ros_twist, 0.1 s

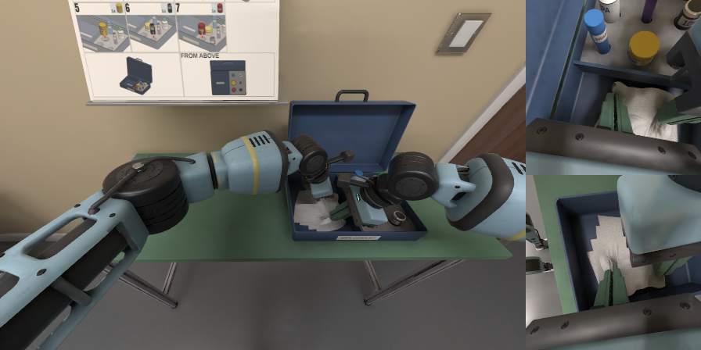R 490 -201 39, 18 36 -92, 98 2 20, 2. L 571 -201 39, 18 -50 -85, -98 -1 -20, 2. Base. Head 0 44. Camera 217 0 458, 72 0 -69, 0 -100 0

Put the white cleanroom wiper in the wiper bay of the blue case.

right_twist: {linear: {x: 0.000, y: 0.001, z: -0.009}, angular: {x: 0.00, y: 0.00, z: 0.00}}
right_gripper: {position: 0.003}
left_twist: {linear: {x: 0.009, y: -0.009, z: -0.001}, angular: {x: 0.00, y: 0.00, z: 0.00}}
left_gripper: {position: 0.003}
cmd_vel: {linear: {x: 0.000, y: 0.000}, angular: {z: 0.00}}
head: {pan: 0.00, tilt: 0.00}
